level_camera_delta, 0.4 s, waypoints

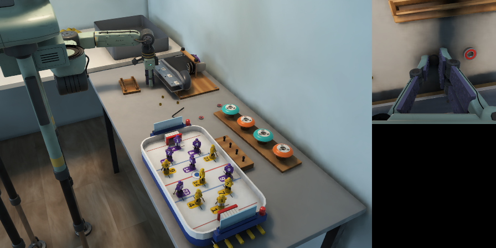R -187 824 1520, 0 100 0, -22 0 98, 16. Base. Camera 1608, 0 59 81, 100 0 0

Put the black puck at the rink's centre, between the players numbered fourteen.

R511433464500501500484 B500500500
